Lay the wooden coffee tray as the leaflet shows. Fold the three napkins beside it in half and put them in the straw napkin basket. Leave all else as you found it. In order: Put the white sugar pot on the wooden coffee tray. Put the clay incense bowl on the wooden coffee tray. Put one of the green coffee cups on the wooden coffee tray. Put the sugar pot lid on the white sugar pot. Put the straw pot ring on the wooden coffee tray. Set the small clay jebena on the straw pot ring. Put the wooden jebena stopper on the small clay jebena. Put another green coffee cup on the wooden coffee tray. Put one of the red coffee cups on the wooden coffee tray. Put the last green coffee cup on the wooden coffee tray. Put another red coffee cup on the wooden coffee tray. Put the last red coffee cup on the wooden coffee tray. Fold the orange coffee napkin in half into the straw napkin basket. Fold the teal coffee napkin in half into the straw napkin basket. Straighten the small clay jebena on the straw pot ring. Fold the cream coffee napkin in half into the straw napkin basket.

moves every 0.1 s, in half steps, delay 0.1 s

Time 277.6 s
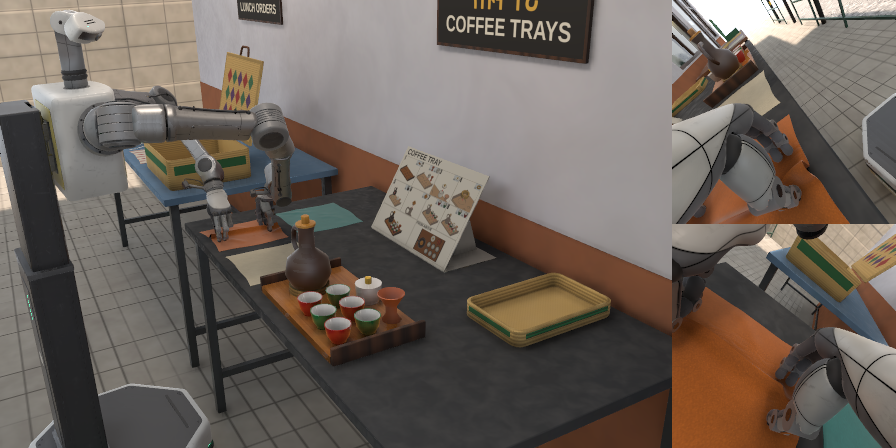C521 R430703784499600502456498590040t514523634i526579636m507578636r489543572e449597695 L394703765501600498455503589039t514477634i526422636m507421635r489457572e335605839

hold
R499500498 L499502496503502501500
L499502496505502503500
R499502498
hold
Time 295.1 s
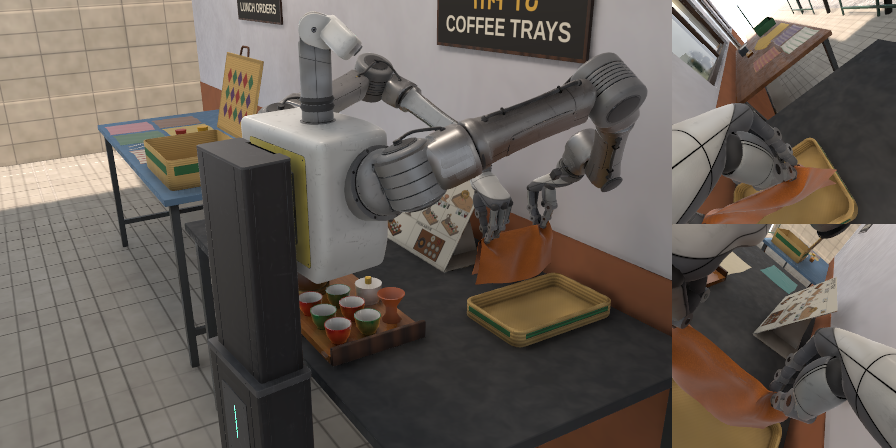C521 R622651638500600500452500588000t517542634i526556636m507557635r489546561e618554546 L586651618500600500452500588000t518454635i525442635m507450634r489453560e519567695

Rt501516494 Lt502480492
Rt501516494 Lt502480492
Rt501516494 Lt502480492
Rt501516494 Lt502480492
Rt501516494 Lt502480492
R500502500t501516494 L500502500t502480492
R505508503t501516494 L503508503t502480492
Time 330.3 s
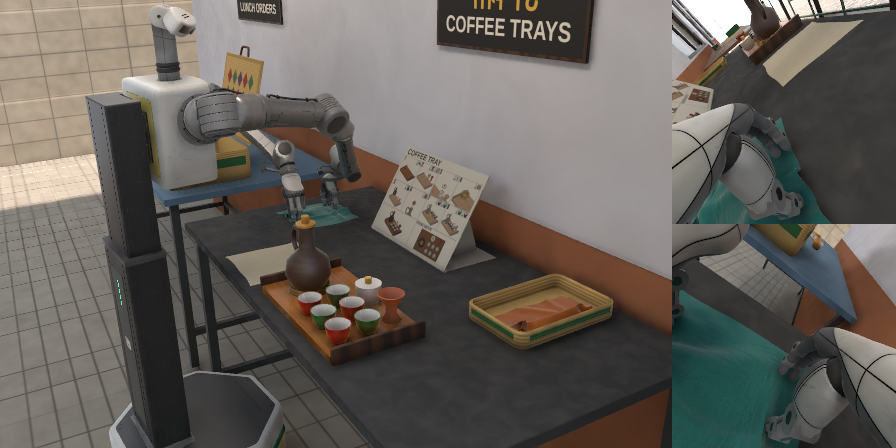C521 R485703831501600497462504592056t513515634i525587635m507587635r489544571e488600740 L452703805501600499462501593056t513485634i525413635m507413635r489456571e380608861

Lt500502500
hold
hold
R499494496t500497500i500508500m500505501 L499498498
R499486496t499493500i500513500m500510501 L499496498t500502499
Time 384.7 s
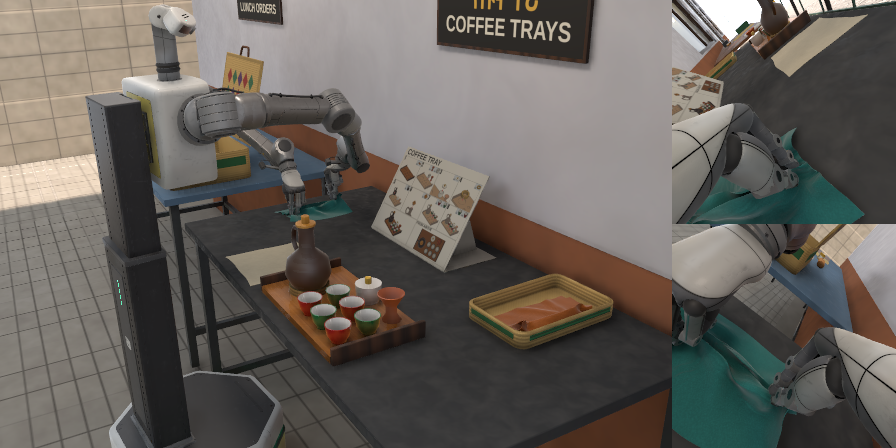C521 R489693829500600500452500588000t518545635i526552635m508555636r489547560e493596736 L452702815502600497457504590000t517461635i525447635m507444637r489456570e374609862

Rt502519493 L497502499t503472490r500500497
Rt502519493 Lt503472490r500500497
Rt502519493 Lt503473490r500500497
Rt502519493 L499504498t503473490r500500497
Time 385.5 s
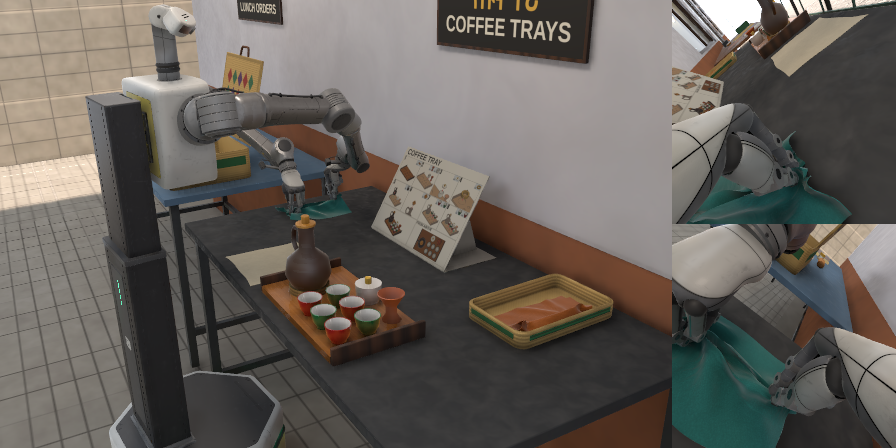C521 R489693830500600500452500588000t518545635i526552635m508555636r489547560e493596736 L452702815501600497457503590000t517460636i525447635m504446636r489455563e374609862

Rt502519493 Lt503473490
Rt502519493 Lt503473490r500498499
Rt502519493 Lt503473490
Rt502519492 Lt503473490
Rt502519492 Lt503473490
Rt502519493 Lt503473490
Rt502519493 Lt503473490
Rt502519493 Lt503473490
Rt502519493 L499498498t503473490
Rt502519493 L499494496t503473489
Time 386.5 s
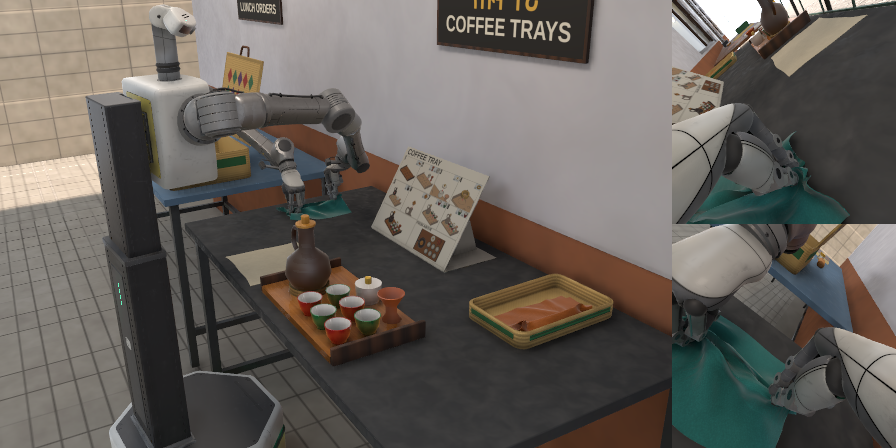C521 R489693830500600500452500588000t518545635i526552635m507555636r489547560e493596736 L452702816501600497457504590000t517460636i525446635m504446636r489453560e374609862

Rt502519493 L499486496t503473489
Rt502519493 L499478498503498501500t503473489
Rt502519493 L499474498t503474489
Rt502519493 L499472496503500501500t503474489
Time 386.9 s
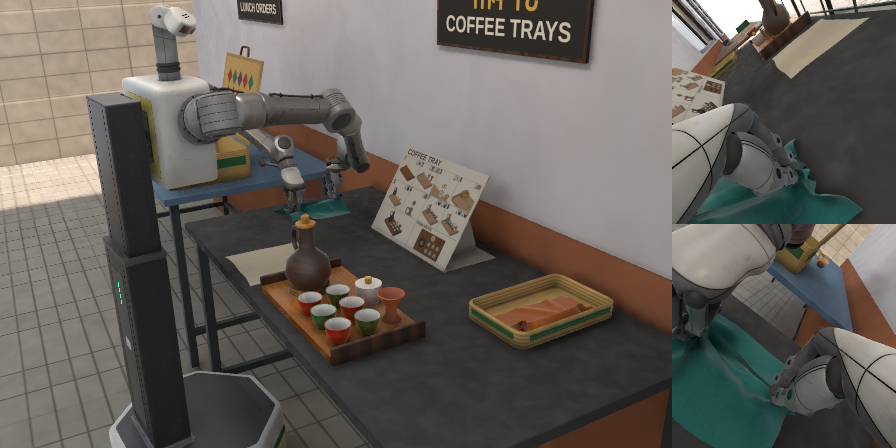C521 R489693830500600500452500588000t518545635i526552635m507555636r489547560e493596736 L452699816501600498457502590000t517459635i525446635m504449635r489453560e374607863

Rt502519493 L499472496503500501500t503474490
Rt502519493 L499476498t503474490
Rt502519493 L499484498503500501500t503474490
Rt502519493 L499488498t503474490
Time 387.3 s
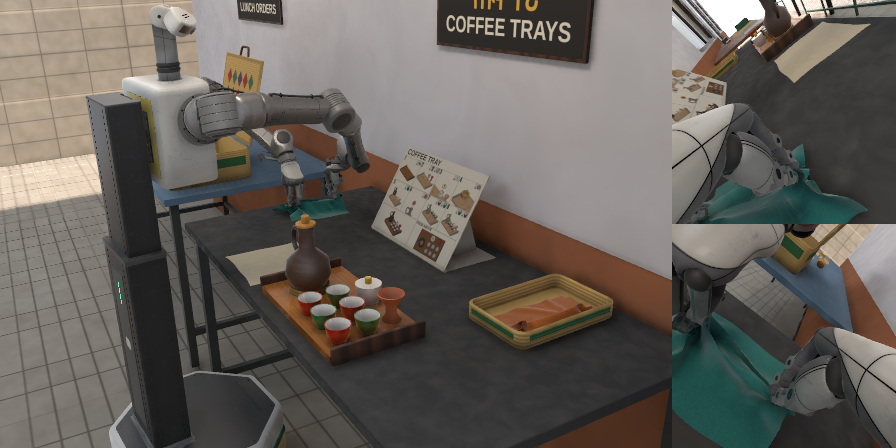C521 R489693830500600500452500588000t518545635i526552635m507555636r489547560e493596736 L452695815500600499456501590000t517459635i525447635m504449634r489453560e374602864

Rt502519493 Lt503474490
Rt502519493 L499496496t503474490
Rt502519493 Lt503474490
Rt502519493 Lt503474490
Rt502519493 Lt503474490
R499494496t502519493 L499494498t503474490
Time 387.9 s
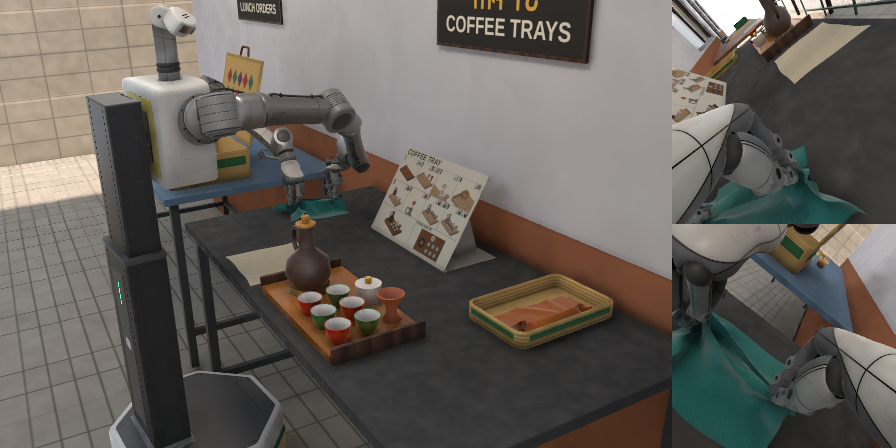C521 R489693830500600500452500588000t518545635i526552635m508555636r489547560e493596736 L452694815500600500457500590000t517459635i525446635m504449634r489453560e374601864

R499486496t502519493 L499486498t503474489
R499476496t502519493 L499476498t503474489
R499464496t502519492 L499464496t503474490
R499454496t502519492 L499454496t503474490
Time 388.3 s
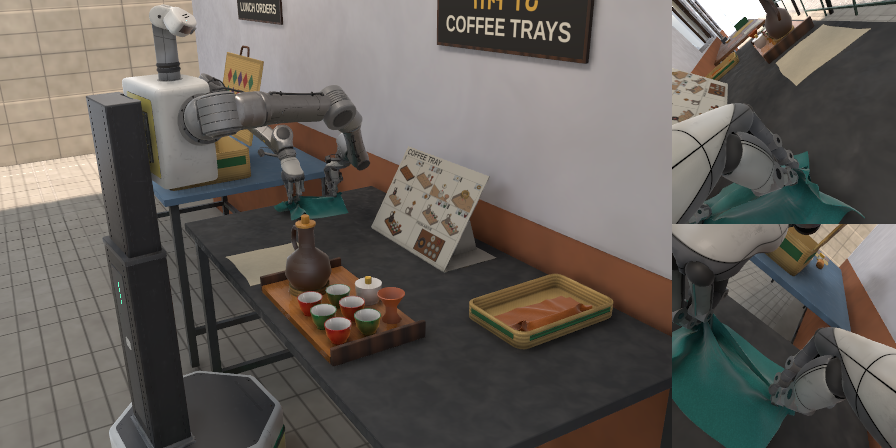C521 R488690830500600500452500588000t518545635i526552635m508555636r489547560e494594735 L452690816500600500457500590000t517459635i525447635m504449634r489453560e374599864

R501446497t502519493 L499446496t503474490
R499444498t502519493 L499442496t503474490
R499444496t502519493 L499442498t503474490
R499446496t502519493 L499446498t503474490
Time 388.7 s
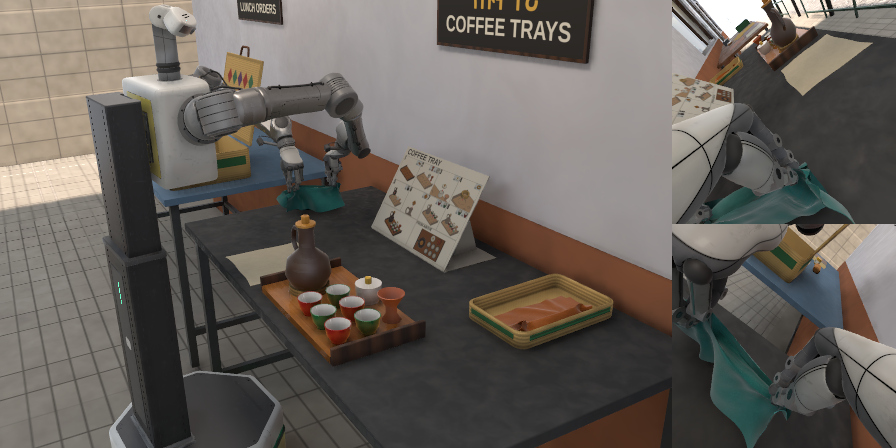C521 R488679830500600500452500588000t518545635i526552635m507555636r489547560e495585735 L452679815500600500457500590000t517459635i525446635m504449634r489453560e372592865

R499452496t502519493 L501452497t503474490
R499462496t502519493 L499462496t503474489
R501472497t502519493 L499470498t503474489
R501480497t502519492 L499480496t503474490
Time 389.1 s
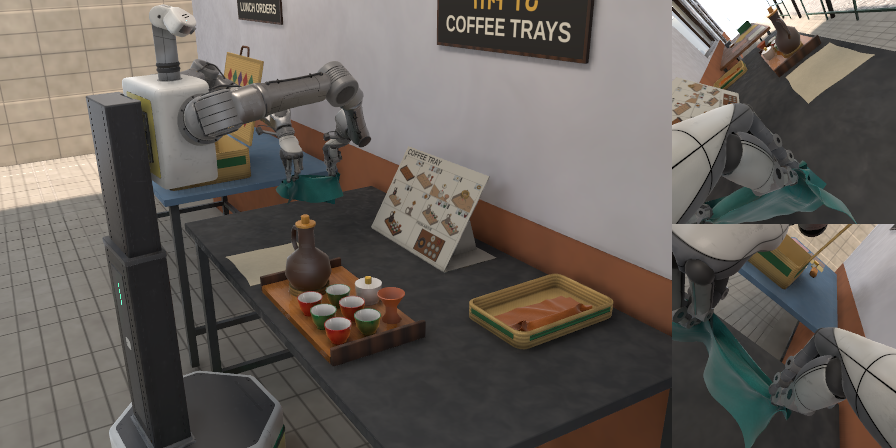C521 R489670830500600500452500588000t518545635i526553635m507555636r489547560e496576734 L452670816500600500456500590000t517459635i525446635m504449634r489453560e370586866

Rt502519493 L499490496t503474490
R499496496t502519493 Lt503474490
Rt502519493 Lt503474490
Rt502519493 Lt503474490
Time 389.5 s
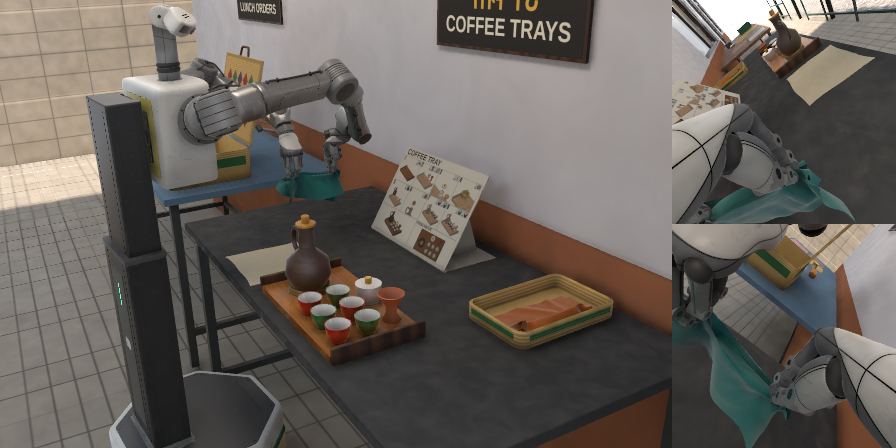C521 R489669830500600500452500588000t518545635i526552635m508555636r489547560e496575733 L452669816500600500457500590000t517459635i525446635m504449634r489453560e370585866

Rt502519492 Lt503474490
Rt502519492 Lt503474489
Rt502519493 Lt503474489
Rt502519493 Lt503474490
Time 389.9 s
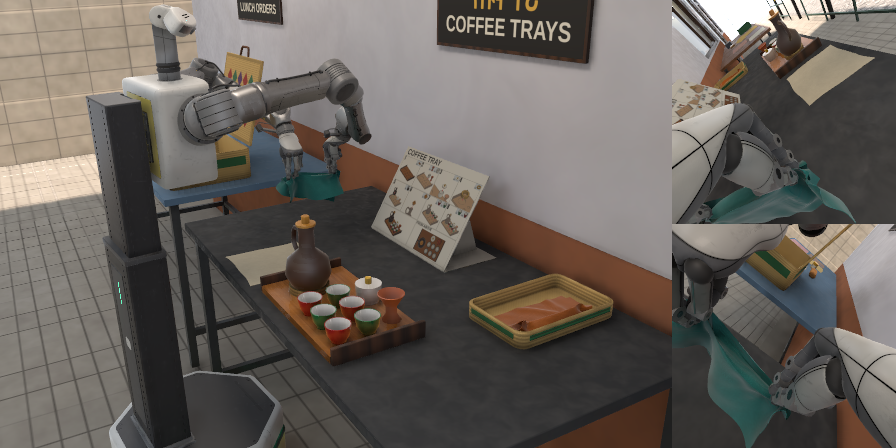C521 R489669830500600500452500588000t518545635i526552635m507555636r489547560e496575733 L452669816500600500457500590000t517459635i525446635m504449634r489453560e370585866

Rt502519493 Lt503474490
Rt502519493 Lt503474490
Rt502519493 Lt503474490
Rt502519493 Lt503474490
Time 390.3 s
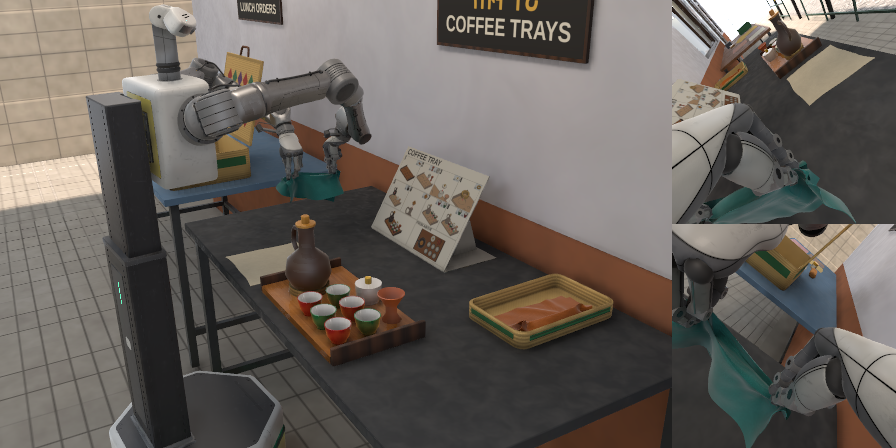C521 R489669830500600500452500588000t518545635i526553635m508555636r489547560e496575733 L452669816500600500457500590000t517459635i525446635m504449634r489453560e370585866

Rt502519492 Lt503474489
R501492491t502519492 L503492491t503474489
R503486484t502519492 L505486484500498500500t503474490
R506478475500502500500t502519493 L509478472t503474490
R508472468t502519493 L513472462t503474490
R511466463t502519493 L515468457502498499500t503474490
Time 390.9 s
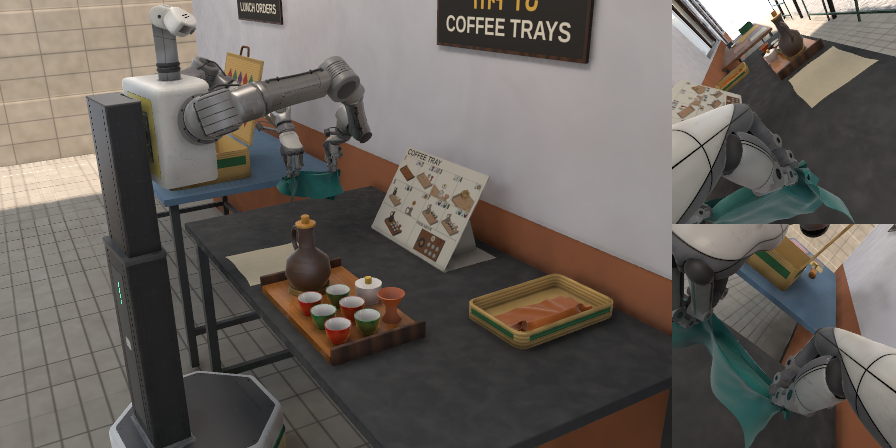C521 R489667827500600500453500588000t518545635i526553635m507555636r489547560e497572731 L453666813500600500456500590000t517459635i525446635m504449634r489453560e372583865

R512462460t502519493 L516464453t503474490
R513462458t502519493 L518462452500498500500t503474490
R513462458t502519493 L517462450t503474489
R513462458t502519493 L517462450t503474489
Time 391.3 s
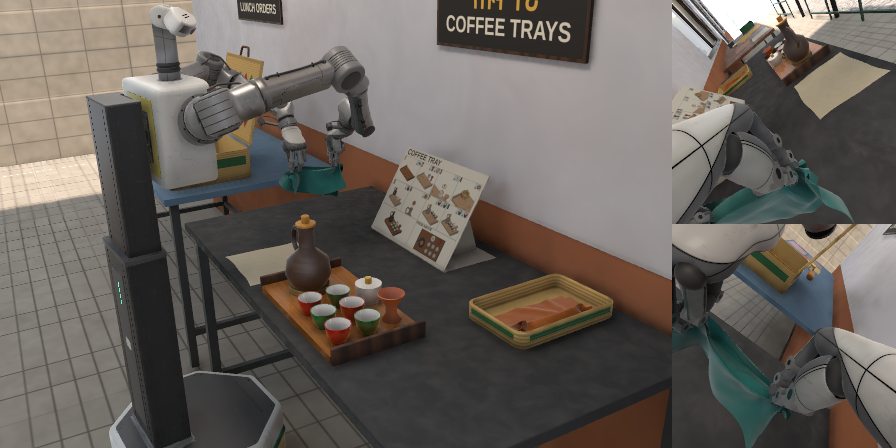C521 R492659820500600500453500588000t518545635i526553635m507555636r489547560e501564724 L456659804500600500455500589000t517459635i525446635m504449634r489453560e377578864

R511462458500502500500t502519492 L517462450500498500500t503474490
R511466463t502519492 L516464454t503474490
R510472467t502519492 L513470462t503474490
R508478474t502519493 L509478472t503474490
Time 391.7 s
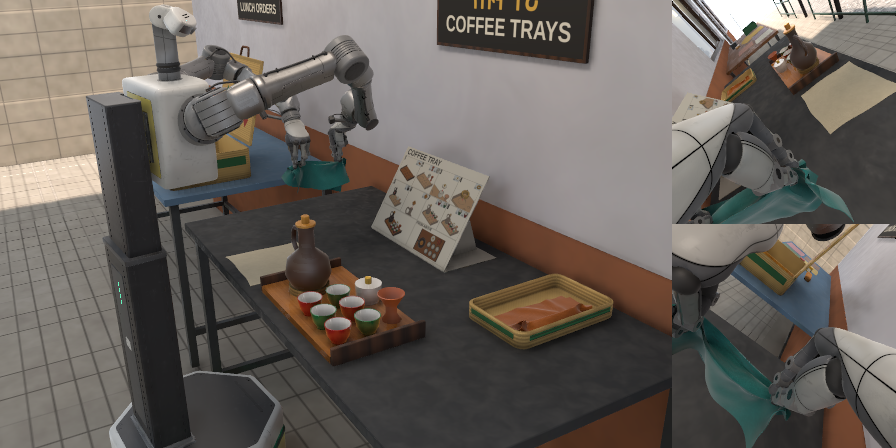C521 R495652811501600500454500589000t518545635i526553635m507555636r489547560e503557716 L460652794500600500454500589000t517459635i525446635m504449634r489453560e384573862

R504484482t502519493 L506484479499498498500t503474490
R503490489t502519493 L502490487t503474490
Rt502519493 Lt503474489
Rt502519493 Lt503474489
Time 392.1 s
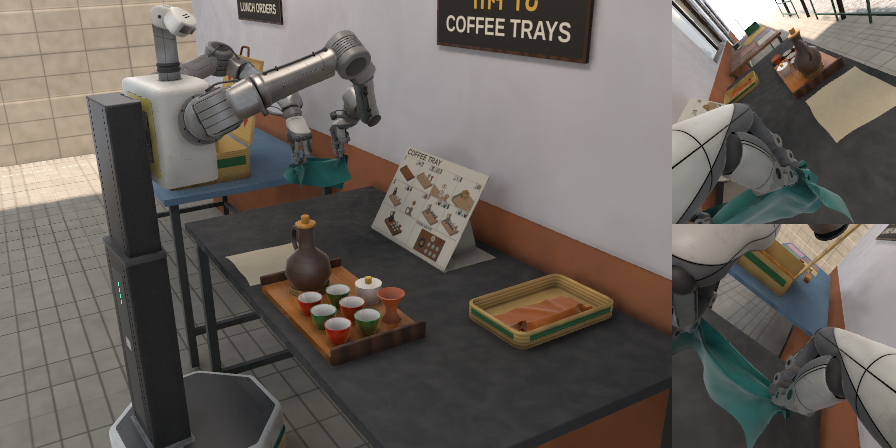C521 R496649808500600500454500589000t518545635i526553635m507555636r489547560e504554712 L462649790500600500453500588000t517459635i525446635m504449634r489453560e387570860

R497498499t502519493 Lt503474490
Rt502519493 Lt503474490
Rt502519493 Lt503474490
Rt502519493 Lt503474490
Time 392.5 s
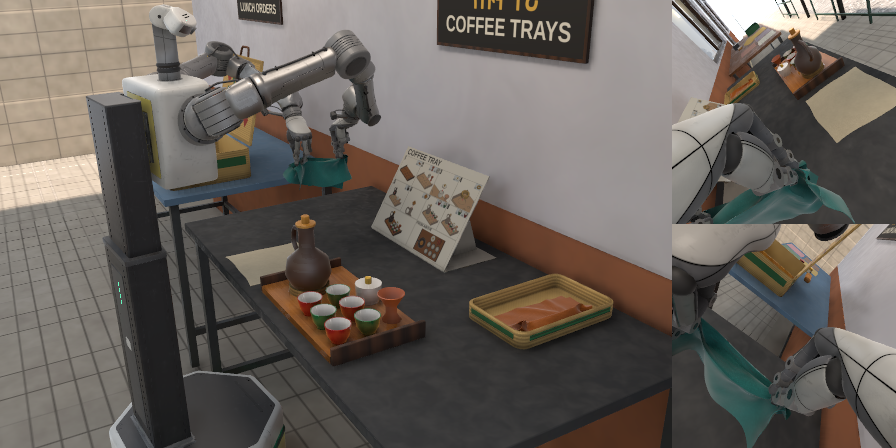C521 R496649808500600500454500589000t518545635i526553635m507555636r489547560e504553712 L462649790501600500453500588000t517459635i525446635m504449634r489453560e387570860

Rt502519492 Lt503474490 B500498500
Rt502519492 Lt503474489 B500493500
Rt502519492 Lt503474489 B499485500
Rt502519493 Lt503474490 B498477500
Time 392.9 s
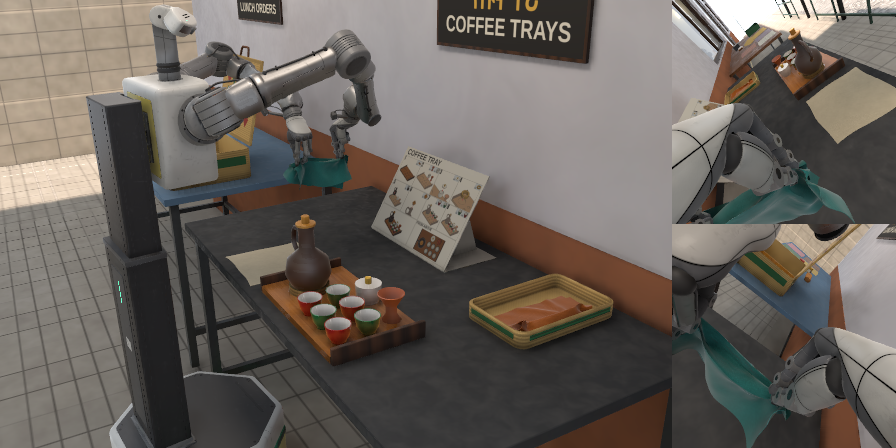C521 R497649807501600500454501589000t518545635i526553635m507555636r489547560e505553711 L462649789501600500453501588000t517459635i525446635m504449634r489453560e388570859

Rt502519493 Lt503474490 B498470500
Rt502519493 Lt503474490 B498463500
Rt502519493 Lt503474490 B497457501
Rt502519493 Lt503474490 B497451501
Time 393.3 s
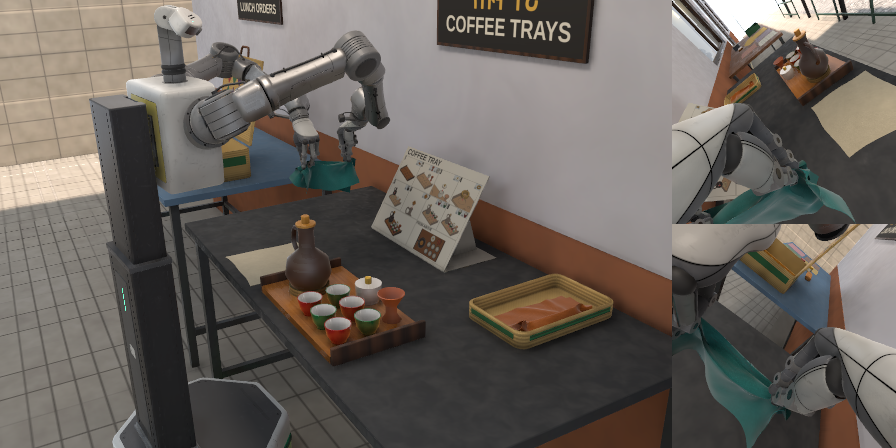C521 R504649794501600500454500589000t518545635i526553635m507555636r489547560e511553700 L470648776501600500453500588000t517459635i525446635m504449634r489453560e394570849

Rt502519493 Lt503474489 B496445500
Rt502519493 Lt503474489 B496441500
Rt502519493 Lt503474490 B496437500
Rt502519492 Lt503474490 B496433501
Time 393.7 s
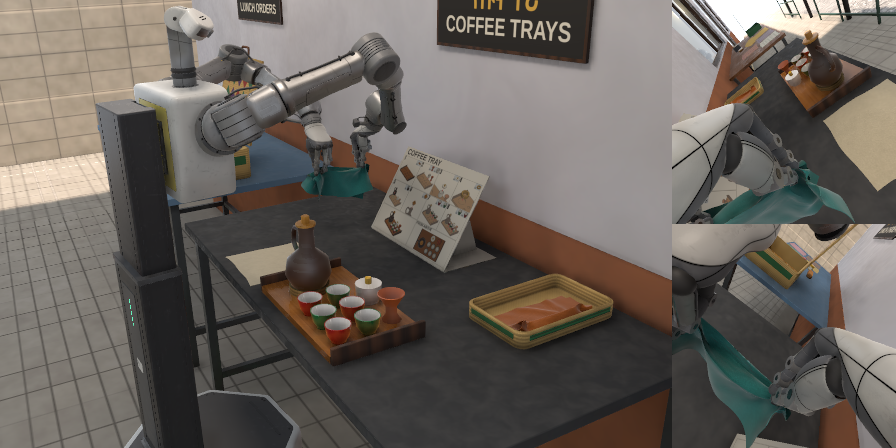C521 R515649774500600500454500589000t518545635i526553635m507555636r489547560e522553681 L481649756501600500453500588000t517459635i525446635m504449634r489453560e405570829

Rt502519492 Lt503474490 B495429501
Rt502519492 Lt503474490 B495427501
Rt502519493 Lt503474490 B495426500
Rt502519493 Lt503474490 B496426500
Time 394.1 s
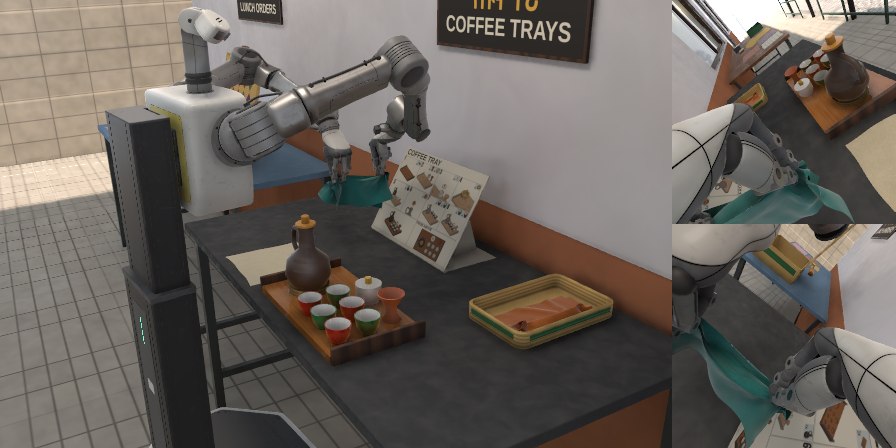C521 R530649749500600500453500589000t518545635i526553635m507555636r489547560e537553656 L496649730501600500453500588000t517459635i525446635m504449634r489453560e419570804

Rt502519493 Lt503474489 B496426500
Rt502519493 Lt503474489 B495427500
Rt502519493 Lt503474489 B495430500
Rt502519493 Lt503474490 B496432500
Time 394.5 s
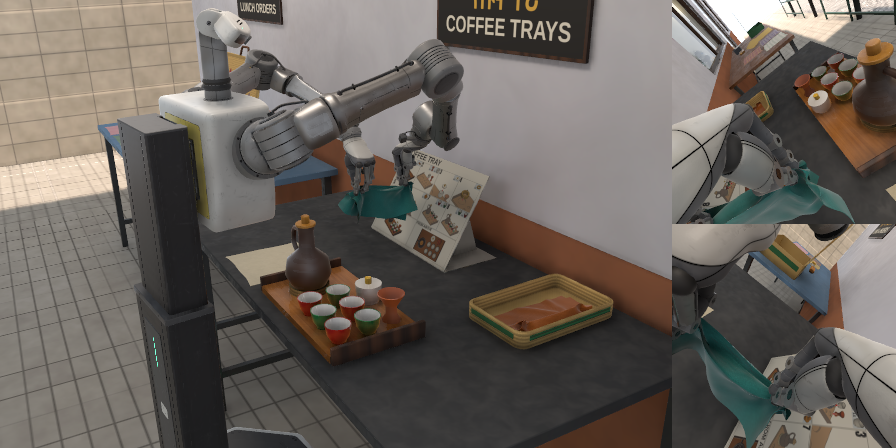C521 R546649722500600500453500589000t518545635i526553635m507555636r489547560e553553629 L512649703500600500453500588000t517459635i525446635m504449634r489453560e435570777

Rt502519493 Lt503474490 B496435501
Rt502519493 Lt503474490 B496439501
Rt502519492 Lt503474490 B496444500
Rt502519492 Lt503474490 B497449500
